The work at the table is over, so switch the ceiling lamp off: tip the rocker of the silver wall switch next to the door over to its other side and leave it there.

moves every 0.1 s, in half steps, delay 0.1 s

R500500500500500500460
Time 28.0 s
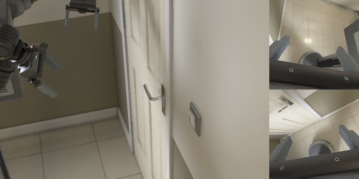C535 R425687523552583522505523403110e338649472 L431699640495561421402482493110e403685743

R511504498499500498460
R528510497498500497460
R556520493497500495460
R583530488496500493460
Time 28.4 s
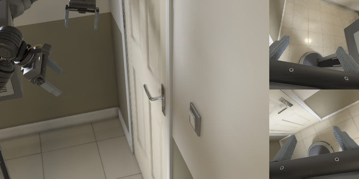C535 R431689523553582521506522403072e344648471 L431699640495561421402482493110e403685743

R600536485495502491460
R605536485494502490460
R604534488493502488460
R601534490493500488471
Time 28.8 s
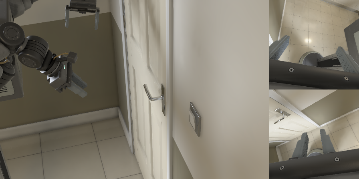C535 R453697520559579518506517402014e364647468 L432700640495561421402482493110e403685743

R600534488493500488500
R602536489493502488500
R603534490493502488500
R603534490494500490500
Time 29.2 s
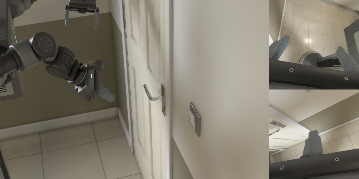C535 R475705517564575513507512401000e383649469 L431699640495561421402482493110e403685743

R602534491496500489500
R602534491495502487500
R603534493493502488500
R604534495493500488500
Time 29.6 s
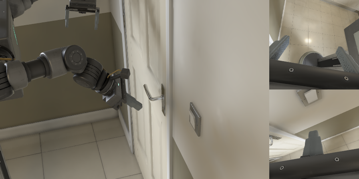C535 R497713515570571509507507400000e399650473 L431699640495561421402482493110e403685743

R604532499495500487500
R605532501495500487500
R593528504494500490500
R575524505495500491500
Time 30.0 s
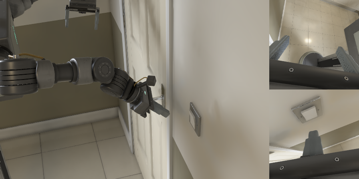C535 R518720515575566506507502400000e415651481 L432700640495561421402482493110e403685743

R552514506498500492500
R534508506
R516502504
hold
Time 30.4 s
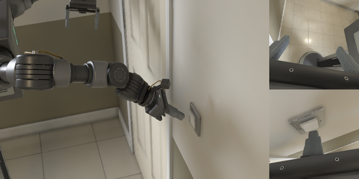C535 R526723515577564505507500400000e422653485 L432699640495561421402482493110e403685743

R501498502
hold
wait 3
R503502501
R505506501
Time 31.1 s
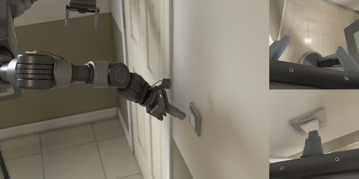C535 R527723516577564505507500400000e422653486 L431699640495561421402482493110e403685743

R508508502
R508506502
R508504502
R509502504
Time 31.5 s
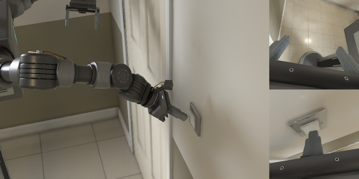C535 R529724516577564505507500400000e424653487 L432700640495561421402482493110e403685743

R509502504
R509502504
R511502503
R511500503
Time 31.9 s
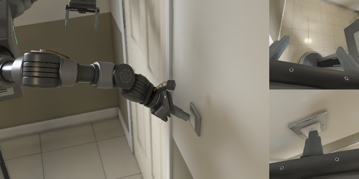C535 R531725517577564505507500400000e426653488 L432699640495561421402482493110e403685743

R510500501
R511500503
R514500504
R516500504
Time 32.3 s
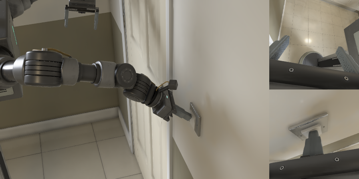C535 R532724517577564505507500400000e428653490 L431699640495561421402482493110e403685743

R514502504
R518502503
R524502505
R505504501500500500500
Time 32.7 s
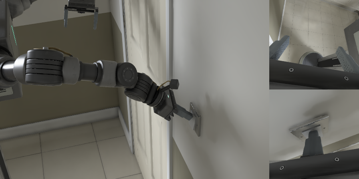C535 R533724517576564505507500400000e429653491 L430699640495561421402483493110e403685743

R508502502
R508504502
R507504500
hold
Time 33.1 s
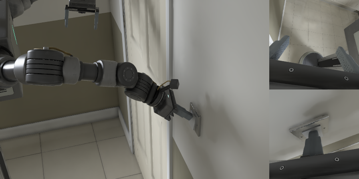C535 R532724517577564505507500400000e428653491 L431699640495561421402482493110e403685743

hold
R489502497499500498500
R468502493499500498540
R439494487500500500540
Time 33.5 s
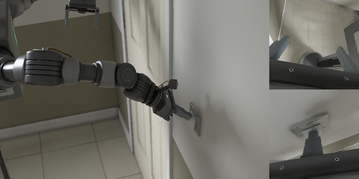C535 R530725517577564505507500400000e425653488 L432700640495561421402482493110e403685743

R417482481500500500540
R405472479502500499540
R406468481500500500540
R421472488500500500540
